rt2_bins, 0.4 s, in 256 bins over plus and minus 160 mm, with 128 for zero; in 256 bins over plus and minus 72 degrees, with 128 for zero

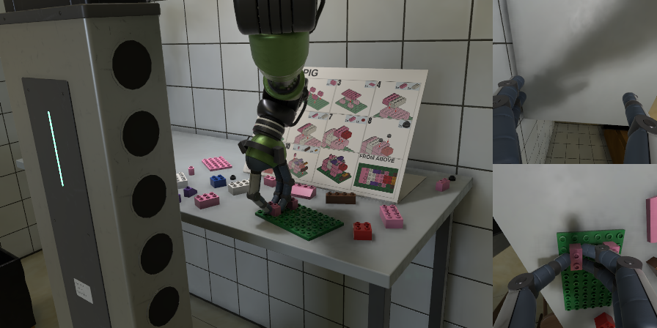R 197 -108 767, 8 -3 -100, 98 -19 9, 10, tips 0 -12 144, 12 16 146, -12 14 147. L 443 593 942, 0 0 -100, -100 0 0, 126, tips 0 75 145, 12 -74 147, -12 -74 147. Base. Camera -496 -613 1138, 74 60 -31, 62 -78 -6

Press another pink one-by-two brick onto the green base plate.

0 128 128 135 128 128 128 213 128 116 131 128 138 130 128 139 130 128 128 128 128 128 128 0 128 128 128 128 128 128 128 128 128 128 128 128
